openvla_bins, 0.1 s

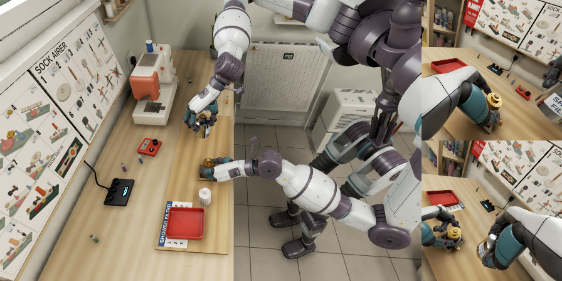R -35 -63 948, -1 68 74, -92 28 -27, 50, tips 22 17 153, 30 86 154, 6 89 155. L -6 101 955, -54 -8 84, 77 -46 44, 25, tips 22 -26 153, 22 -89 155, 8 -54 93. Camera 850, 1 -68 -74

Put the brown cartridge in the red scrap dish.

128 128 128 128 128 128 74 128 128 128 128 128 128 128 128 128 128 128 128 128 128 128 17 129 122 126 129 133 126 128 128 127
